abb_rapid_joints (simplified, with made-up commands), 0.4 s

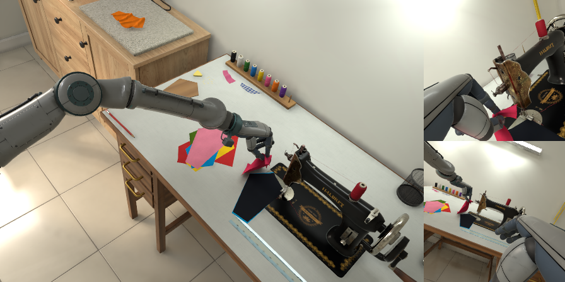R joints 145 57 30 133 42 16 -97, 483 -56 950, 13 45 -89, 86 40 32, 93, tips 15 -10 122, 21 103 119, 4 105 123, -13 105 119, -28 101 98. L joints 110 39 30 54 3 -14 -28, 779 372 889, 35 -24 -91, -94 -15 -32, 0, tips 16 -39 122, 17 -55 121, 7 -36 85, -8 -31 77, -18 -32 69. Torso joints 735. Camera 441 -233 1671, 18 64 -75, 98 -17 9
T_ROB_R: MoveAbsJ [145.4,57.3,30.1,133.1,42.1,16.2,-96.7], v10, fine, tool0;
T_ROB_R: g_MoveTo 93.1;
T_ROB_R: Set_thumb [14.8,-9.7,122.0];
T_ROB_R: Set_index [21.3,103.4,119.1];
T_ROB_R: Set_middle [3.9,105.1,122.9];
T_ROB_R: Set_ring [-12.6,105.4,119.5];
T_ROB_R: Set_little [-28.4,101.5,98.4];
T_ROB_L: MoveAbsJ [110.0,38.7,30.3,53.6,2.8,-14.0,-27.8], v10, fine, tool0;
T_ROB_L: g_MoveTo 0.0;
T_ROB_L: Set_thumb [15.8,-39.4,122.2];
T_ROB_L: Set_index [16.9,-54.6,120.7];
T_ROB_L: Set_middle [6.7,-35.8,84.8];
T_ROB_L: Set_ring [-8.5,-31.2,76.6];
T_ROB_L: Set_little [-18.0,-32.2,68.6];
Set_torso [734.7];

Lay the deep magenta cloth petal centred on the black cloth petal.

T_ROB_L: MoveAbsJ [103.9,33.1,29.7,49.7,6.9,-22.1,-20.8], v300, fine, tool0;
T_ROB_L: Set_thumb [15.5,-41.2,121.7];
T_ROB_L: Set_index [16.9,-53.8,120.7];
T_ROB_L: Set_middle [6.7,-35.5,85.3];
T_ROB_L: Set_ring [-8.5,-31.2,75.9];
T_ROB_L: Set_little [-17.0,-31.7,68.6];
